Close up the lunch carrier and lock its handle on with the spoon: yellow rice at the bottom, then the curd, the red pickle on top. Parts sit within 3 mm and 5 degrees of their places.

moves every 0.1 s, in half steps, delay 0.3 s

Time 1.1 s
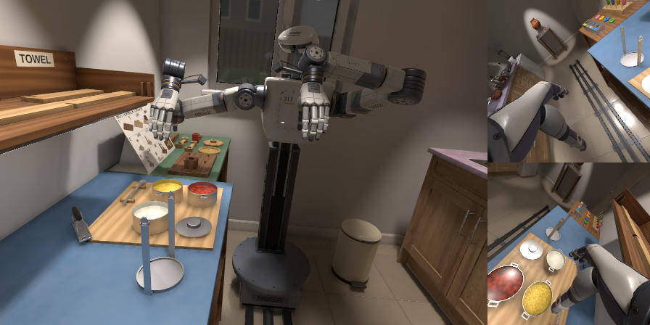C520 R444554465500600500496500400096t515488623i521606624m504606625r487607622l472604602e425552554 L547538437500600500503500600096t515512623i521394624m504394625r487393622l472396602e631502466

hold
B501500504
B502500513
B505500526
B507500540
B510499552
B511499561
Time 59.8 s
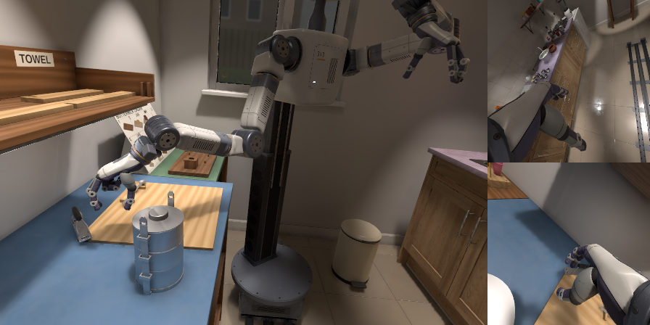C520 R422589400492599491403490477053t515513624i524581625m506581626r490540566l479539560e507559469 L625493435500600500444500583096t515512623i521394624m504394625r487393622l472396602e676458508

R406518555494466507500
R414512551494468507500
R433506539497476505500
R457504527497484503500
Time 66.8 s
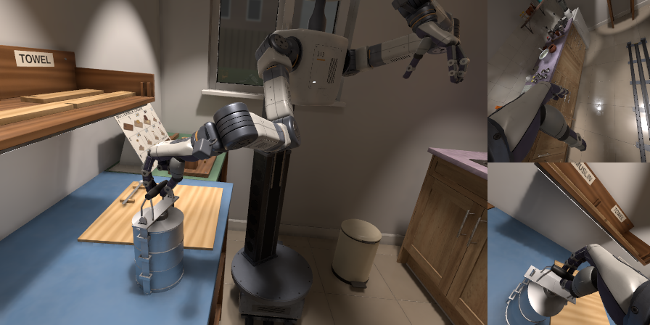C520 R459564380470595509408469522013t516532624i524559625m507560625r490543556l478541551e533543443 L625493435500600500444500583096t515512623i521394624m504394625r487393622l472396602e676458508

Rt501507498i499496499m500497498
Rt500499500i500499500m500499500
Rt500498500i500502500m500502500
Rt500496500i500504500m500504500
Rt500494500i500508500m500508500r500499502l500499501
Ri500507500r500498504l501497503
Rt500497500r500499503l501498505
Rr500499506
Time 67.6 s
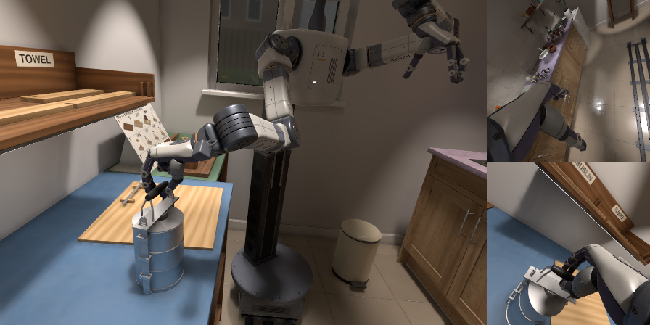C520 R459564380470595509408469522018t516530624i524562625m507562625r490543556l478541551e533544443 L625493435500600500444500583096t515512623i521394624m504394625r487393622l472396602e676458508

hold
Rr500499505l500501503
R500490500r500500502l500500503
R500472500r500500502l500500502
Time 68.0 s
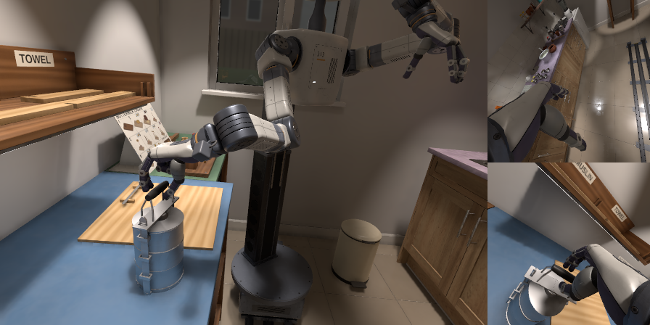C520 R459564380470595509408469522029t515525624i524569625m507569625r490541561l479539555e533544443 L625493435500600500444500583096t515512623i521394624m504394625r487393622l472396602e676458508

R494448509l500500502
R486430523l500500501
R476440548499498498500
R463468575499496496500
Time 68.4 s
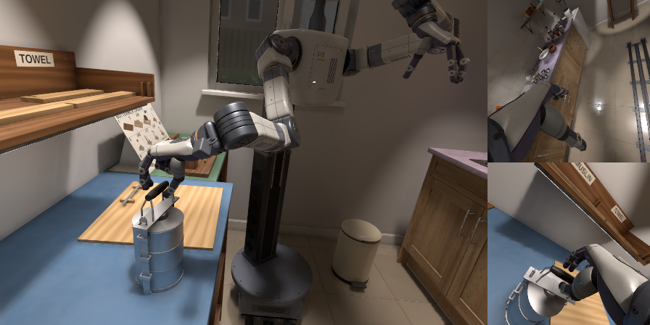C520 R459562380470595509408469522029t515525624i524569625m507569625r490541565l479539558e533543443 L625493435500600500444500583096t515512623i521394624m504394625r487393622l472396602e676458508

R452496597499496494500
R446506604499496494500
R448516603499496494500
R451526599499494494500
